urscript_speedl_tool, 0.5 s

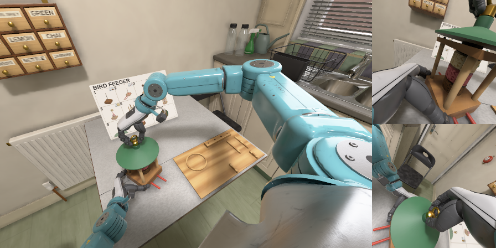R -182 400 375, 1 100 2, -98 1 -19, 14, tips 15 33 124, 22 64 125, 4 62 125. L -207 591 340, 45 54 71, 84 1 -55, 96, tips 15 15 120, 21 -108 123, 5 -106 126. Base. Head -45 41. Camera 1367, 0 65 76, 100 0 0

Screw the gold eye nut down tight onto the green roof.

speedl(in_tool([0.003, 0.006, -0.002, -0.01, 0.01, 1.56]), a=5) # right
rq_move(254) # right
set_thumb([0.000, 0.000, 0.000]) # right
set_index([0.000, 0.000, 0.000]) # right
set_middle([0.000, 0.000, 0.000]) # right
speedl(in_tool([0.000, 0.000, 0.000, 0.00, 0.00, 0.00]), a=5) # left
rq_move(11) # left
set_thumb([0.000, 0.000, 0.000]) # left
set_index([0.000, 0.000, 0.000]) # left
set_middle([0.000, 0.000, 0.000]) # left
set_base([0.000, 0.000, 0.000])
set_head([0.00, 0.00])
